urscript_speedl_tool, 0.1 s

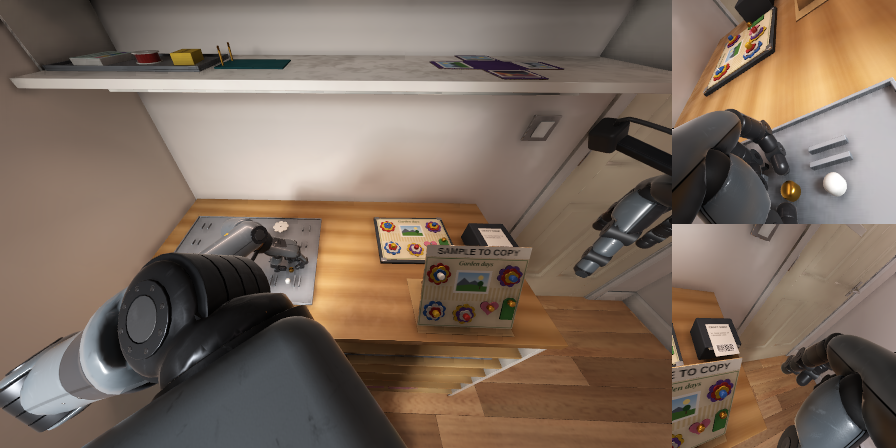R 360 234 197, 0 100 0, 81 0 59, 96, tips 17 -13 122, 29 106 123, 6 107 125, -18 107 121. L -147 614 421, 0 100 1, -94 0 -34, 13, tips 17 -26 108, 26 -67 110, 6 -44 75, -13 -40 67. Base. Head 54 44. Camera 624, 0 70 71, 100 0 0

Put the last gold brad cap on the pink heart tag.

speedl(in_tool([0.000, 0.000, 0.000, 0.00, 0.00, 0.00]), a=5) # right
rq_move(0) # right
set_thumb([0.000, 0.000, 0.000]) # right
set_index([0.000, 0.000, 0.000]) # right
set_middle([0.000, 0.000, 0.000]) # right
set_ring([0.000, 0.000, 0.000]) # right
speedl(in_tool([-0.001, 0.005, 0.022, 0.00, 0.00, 0.00]), a=5) # left
rq_move(219) # left
set_thumb([0.000, 0.000, 0.000]) # left
set_index([0.000, 0.000, 0.000]) # left
set_middle([0.000, 0.000, 0.000]) # left
set_ring([0.000, 0.000, 0.000]) # left
set_base([0.000, 0.000, 0.00])
set_head([0.00, 0.00])
